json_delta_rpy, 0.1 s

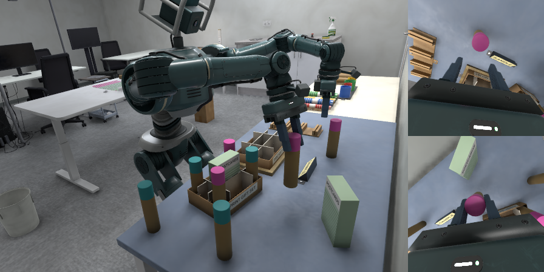R 531 -173 214, 32 -13 -94, -37 -93 0, 37. L 532 195 186, 0 0 -100, 20 -98 0, 60. Base. Camera 708 -789 527, -55 73 -41, 82 57 -8

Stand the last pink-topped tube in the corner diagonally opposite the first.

{"right": {"position": {"x": -15.3, "y": 18.1, "z": 1.8}, "rotation": {"roll": 0.0, "pitch": 0.1, "yaw": 0.6}, "grip": 0.32}, "left": {"position": {"x": 8.4, "y": 3.1, "z": 0.2}, "rotation": {"roll": -0.2, "pitch": 0.0, "yaw": 0.9}}}
